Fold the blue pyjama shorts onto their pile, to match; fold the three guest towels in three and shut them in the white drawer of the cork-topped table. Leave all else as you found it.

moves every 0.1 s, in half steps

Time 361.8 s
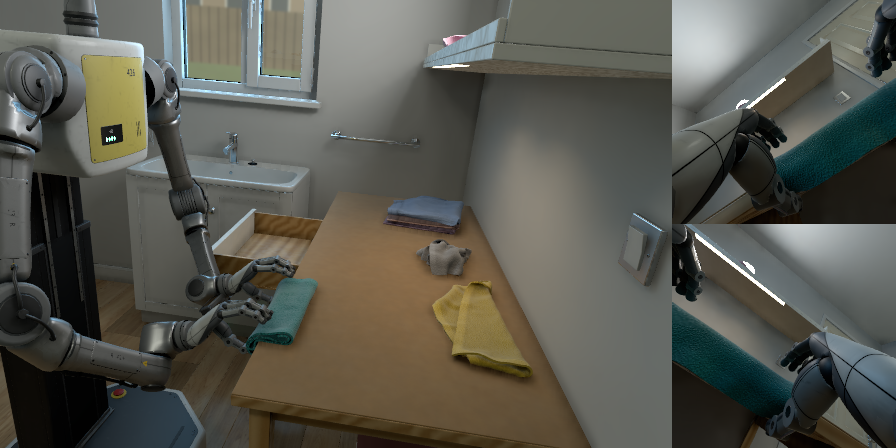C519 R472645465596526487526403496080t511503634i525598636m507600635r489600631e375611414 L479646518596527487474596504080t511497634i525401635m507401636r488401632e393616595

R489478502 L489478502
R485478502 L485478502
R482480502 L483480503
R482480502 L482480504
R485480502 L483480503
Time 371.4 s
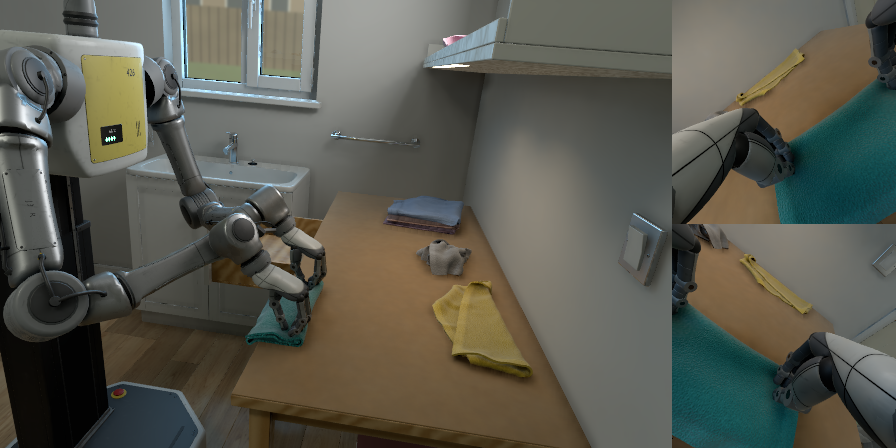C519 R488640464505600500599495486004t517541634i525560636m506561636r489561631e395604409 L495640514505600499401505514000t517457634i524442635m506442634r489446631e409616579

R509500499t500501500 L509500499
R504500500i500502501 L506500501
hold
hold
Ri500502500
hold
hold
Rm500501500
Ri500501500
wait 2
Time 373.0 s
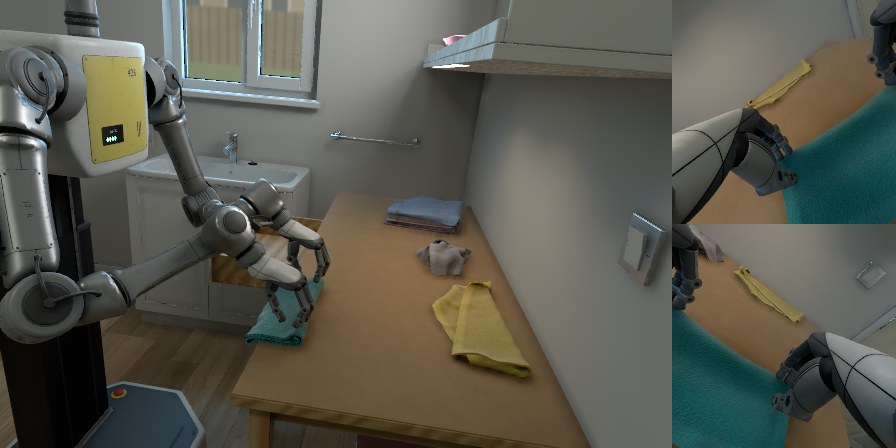C519 R488633464515599498598485486024t515531634i524572635m506571635r489571631e393604408 L495633515515599498402515513032t515473635i525425636m506426635r489424633e409615582

R469472503496500472500t498489500i501509500m500509500r500511500 L470472505495500473500i500489500m500488500
R461478506495500470500t498490500i500510500m500510500r500511500 L461478506495500470500r500495499
R455482507495500470500t499493500 L455480507495500470500
R451484509495500470500e436512495 L450484507497500469500
R450488510494500468500e433510495 L449488506497500469500
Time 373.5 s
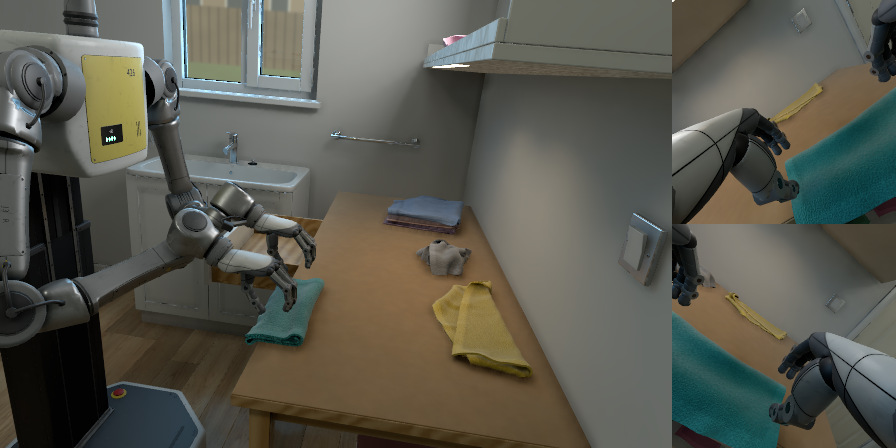C519 R478627465540591494590459487047t514519634i525583635m506583635r489583631e379608407 L485627516540591495409541512048t513481634i525417636m506417636r489416631e394618588

R449492509494500468500 L449492506495500470500
R450496507497500469500 L452496506495500470500
R453500508497500469500 L455500507495500470500e439494531
R458506508495498470500 L457504506495500470500
R458512508495498470500 L457510506497502469500
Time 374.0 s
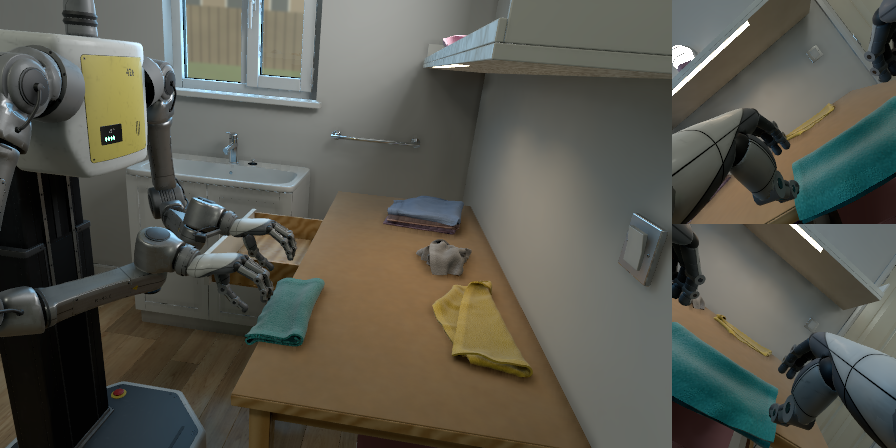C519 R468626466563577490576436490047t513519634i525583635m506583635r489583631e361609407 L475626518563577492423563509048t513481634i525417636m506417636r489416631e377617595

R458516508495498470500e456496494 L457516506497502469500
R458518508497500469500e468496494 L458520505494500468500
R459522507497500469500 L461524506495500470500
R465526505495500470500 L465526505495502470500
R470528505495498470500 L470528505495502470500
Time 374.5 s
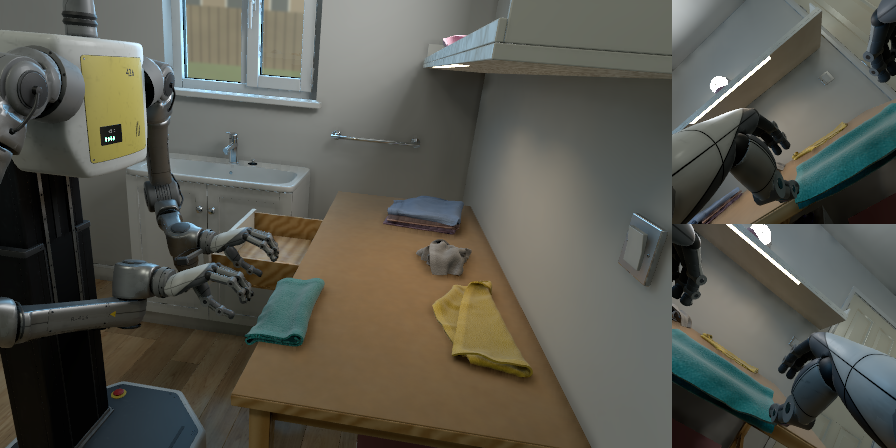C519 R459631467582556488556417492047t513519634i525583635m506583635r489583631e353608406 L466631519581557489443582507048t513481634i525417636m506417636r489416631e371615603

R479530504495498470500 L479530504495500470500
R485534502495500470500 L485536502495500470500
R491542501496500472500 L491544501497500469500
R494550501496500472500 L494550501496500472500
R499546503496500474500 L500546500497500476500
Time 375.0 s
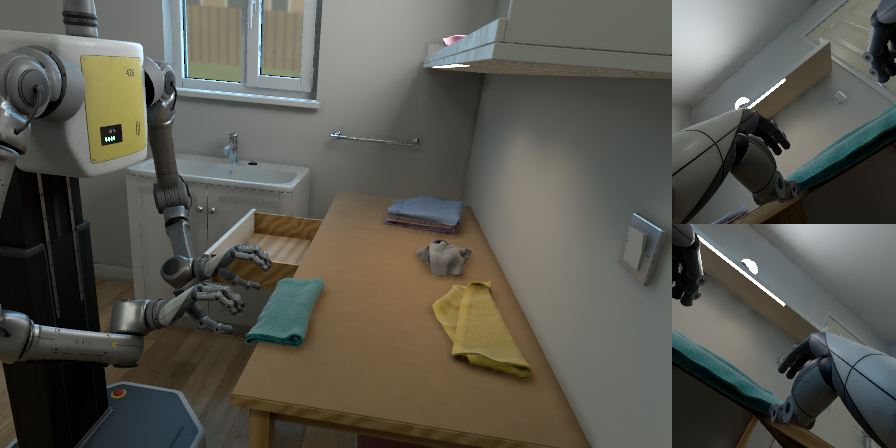C519 R456641468594532487532405496047t513519634i525583635m506583635r489583631e358610410 L463640519594533488467594504048t513481634i525417636m506417636r489416631e378615602

R506536501497500480500 L506538499497502480500
R515522498498500489500 L515522498500500488500
R521512496 L521512499
R515502498 L516502499
hold
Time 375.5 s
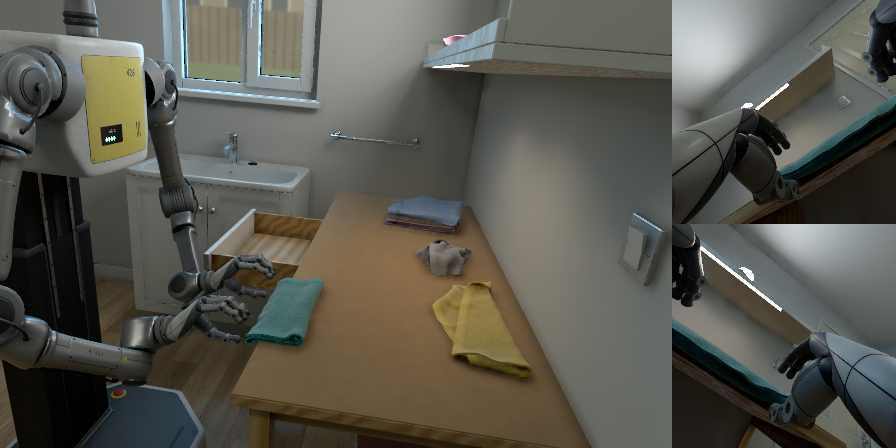C519 R460645467596525486525403497047t513519634i525583635m506583635r489583631e364612414 L467644518596526487474597504048t513481634i525417636m506417636r489416631e385617597

hold
hold
R504502500 L503502501
R509504499 L507504500
R515502498 L513504499
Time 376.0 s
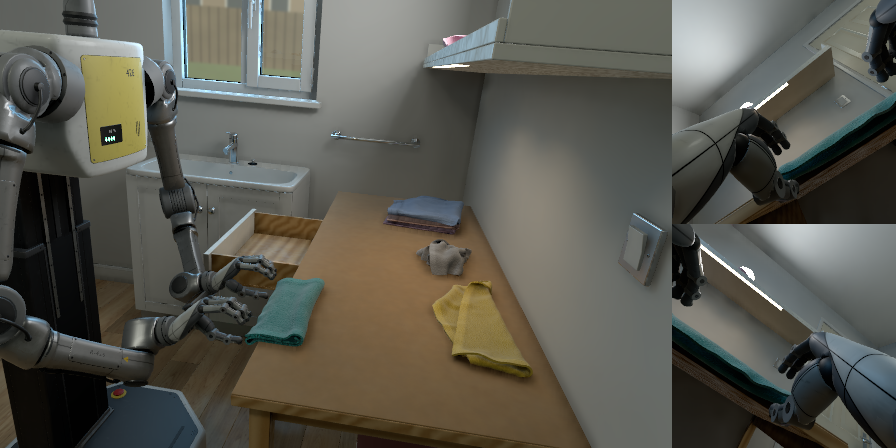C519 R461645467596525486525403497047t513519634i525583635m506583635r489583631e364613414 L468645518596526488474596504048t513481634i525417636m506417636r489416631e385617597

R517502497501500502500 L518502498499502498500
R520500497 L522500498
R522498498 L522498498
R525496498 L521496496
R522494498 L521494496
